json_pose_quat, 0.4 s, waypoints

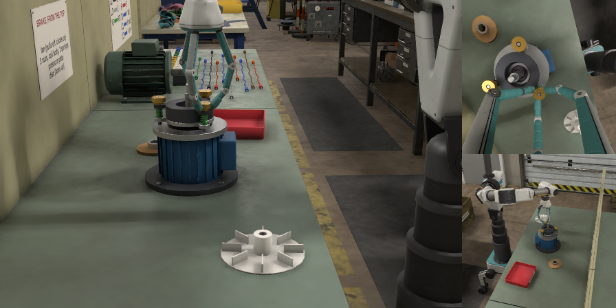R 469 -116 180, 0 0 -100, -63 77 0, 21, tips 0 -16 198, 13 11 199, -17 6 199. Base. Camera 429 1027 466, -1 -95 -32, -100 1 -1
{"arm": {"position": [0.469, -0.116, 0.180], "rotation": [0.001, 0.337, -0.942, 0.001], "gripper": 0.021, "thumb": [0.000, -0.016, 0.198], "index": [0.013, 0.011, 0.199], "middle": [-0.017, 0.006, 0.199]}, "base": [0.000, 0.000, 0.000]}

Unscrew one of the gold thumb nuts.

{"arm": {"position": [0.469, -0.115, 0.180], "rotation": [0.000, 0.437, -0.900, -0.001], "gripper": 0.007, "thumb": [-0.001, 0.001, 0.192], "index": [-0.006, -0.010, 0.189], "middle": [0.011, 0.001, 0.189]}}
